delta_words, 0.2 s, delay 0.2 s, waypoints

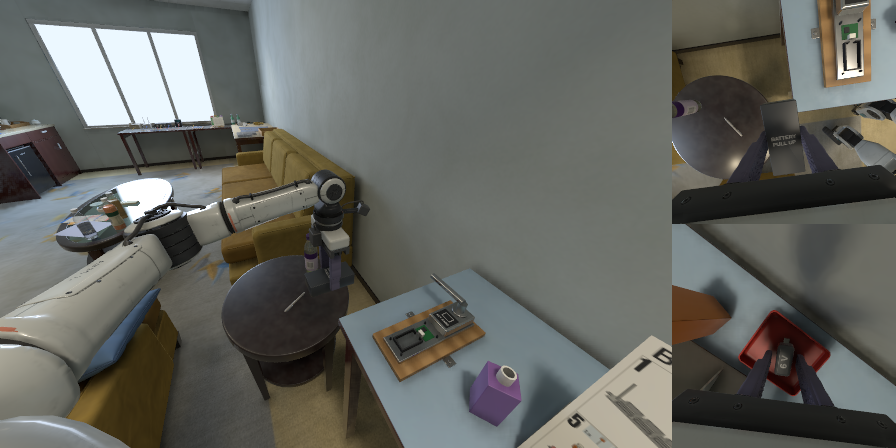R 742 544 -137, 0 100 0, 78 0 -62, 44. L -17 436 445, 0 100 0, 40 0 -92, 55. Base. Camera 573, 0 52 86, 100 0 0

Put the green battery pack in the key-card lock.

R up 21 near 1 cw 1 open 6 L right 0 tipaway 0 close 10 B500500500
